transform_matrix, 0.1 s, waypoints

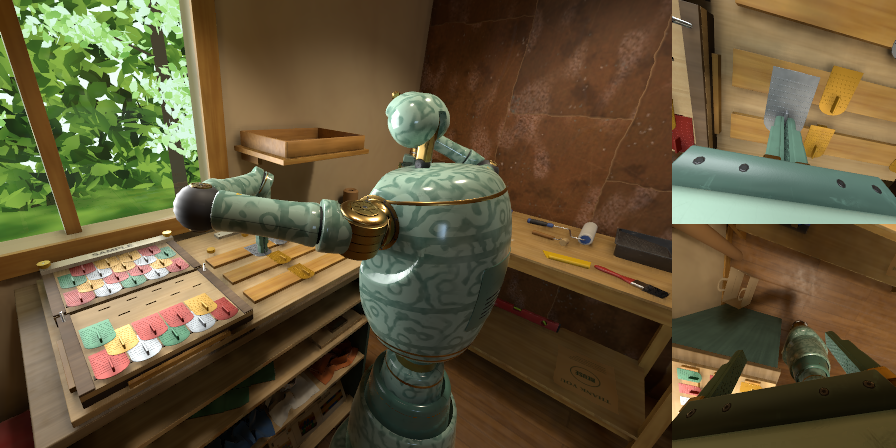R 337 -432 240, 0 1 -100, -86 -50 -1, 110. L 452 235 116, -2 0 -100, 0 -100 0, 3. Base. Camera -266 687 567, 62 -68 -40, -72 -69 6
right matrix: 0.502 -0.865 0.005 0.337 -0.865 -0.502 0.008 -0.432 -0.005 -0.008 -1.000 0.240; gripper: 0.110
left matrix: 1.000 0.005 -0.022 0.452 0.005 -1.000 0.000 0.235 -0.022 0.000 -1.000 0.116; gripper: 0.003
base: 0.000 0.000 0.000

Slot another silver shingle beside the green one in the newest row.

right matrix: 0.502 -0.865 0.005 0.337 -0.865 -0.502 0.007 -0.432 -0.003 -0.007 -1.000 0.241
left matrix: 1.000 0.004 -0.004 0.445 0.004 -1.000 0.006 0.311 -0.004 -0.006 -1.000 0.116; gripper: 0.000
